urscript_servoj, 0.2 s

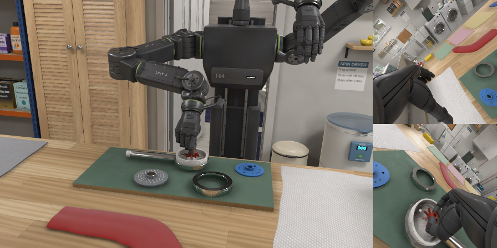R joints 81 38 -93 109 42 -75 79, 549 -105 48, 3 -2 -100, 100 -2 3, 4, tips 15 26 91, 15 48 92, 5 38 54, -8 36 48, -18 35 43. L joints 141 37 -119 98 99 -68 56, 548 154 334, 0 0 -100, -100 0 0, 81, tips 13 10 103, 18 -89 104, 3 -90 105, -11 -90 102, -24 -88 86. Torso joints 697. Camera 1423 20 446, -93 -15 -33, -17 99 2
servoj([1.4189, 0.6710, -1.6230, 1.9087, 0.7389, -1.3175, 1.3849]) # right
rq_move(242) # right
set_thumb([0.015, 0.026, 0.091]) # right
set_index([0.015, 0.048, 0.092]) # right
set_middle([0.005, 0.038, 0.054]) # right
set_ring([-0.008, 0.036, 0.048]) # right
set_little([-0.018, 0.035, 0.043]) # right
servoj([2.4623, 0.6516, -2.0856, 1.7118, 1.7236, -1.1886, 0.9799]) # left
rq_move(0) # left
set_thumb([0.013, 0.010, 0.103]) # left
set_index([0.018, -0.089, 0.104]) # left
set_middle([0.003, -0.090, 0.105]) # left
set_ring([-0.011, -0.090, 0.102]) # left
set_little([-0.024, -0.088, 0.086]) # left
set_torso([0.697])

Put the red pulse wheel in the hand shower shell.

servoj([1.4286, 0.6690, -1.6594, 1.9071, 0.7233, -1.2973, 1.4088]) # right
rq_move(254) # right
set_thumb([0.016, 0.031, 0.089]) # right
set_index([0.016, 0.043, 0.090]) # right
set_ring([-0.008, 0.035, 0.048]) # right
set_little([-0.017, 0.035, 0.043]) # right
servoj([2.4627, 0.6513, -2.0848, 1.7099, 1.7249, -1.1898, 0.9781]) # left
